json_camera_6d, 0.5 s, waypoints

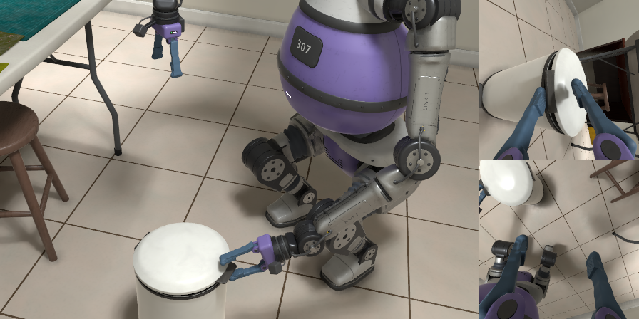R -191 -252 1414, -6 80 60, -53 -54 66, 100. L -24 269 1349, -93 36 10, -35 -77 -54, 43. Camera 1410, 6 -80 -60
{"right": {"position": [-0.191, -0.252, 1.414], "rotation": [-0.847, 0.276, -0.454, -0.528, -0.537, 0.658], "gripper": 0.100}, "left": {"position": [-0.024, 0.269, 1.349], "rotation": [0.117, 0.533, -0.838, -0.351, -0.767, -0.537], "gripper": 0.043}}

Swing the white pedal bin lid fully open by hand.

{"right": {"position": [-0.191, -0.252, 1.413], "rotation": [-0.847, 0.276, -0.454, -0.528, -0.537, 0.658], "gripper": 0.100}, "left": {"position": [-0.046, 0.182, 1.303], "rotation": [0.048, 0.381, -0.923, -0.501, -0.790, -0.352], "gripper": 0.043}}
